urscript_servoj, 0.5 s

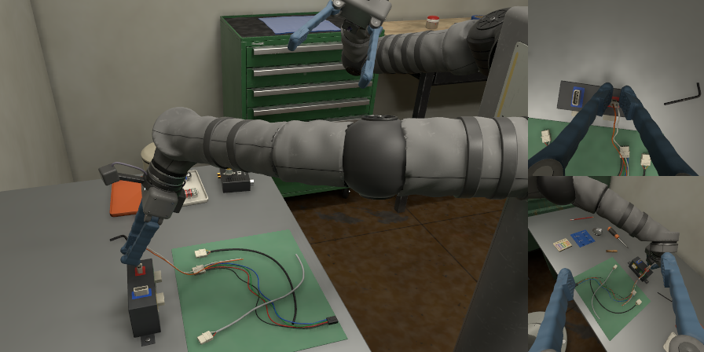R joints 55 52 -17 143 -121 93 -30, 412 -111 437, 49 72 -50, 87 -34 37, 124. L joints 87 -5 -107 39 -123 75 43, 770 8 115, 43 10 -90, 22 -97 0, 10. Camera 563 647 661, -5 -86 -51, -100 5 1
servoj([0.9675, 0.9014, -0.2964, 2.4905, -2.1065, 1.6301, -0.5262]) # right
rq_move(0) # right
servoj([1.5213, -0.0815, -1.8754, 0.6807, -2.1535, 1.3063, 0.7506]) # left
rq_move(234) # left

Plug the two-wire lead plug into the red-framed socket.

servoj([1.5088, -0.0878, -1.8735, 0.6613, -2.1458, 1.3018, 0.7324]) # left
rq_move(245) # left
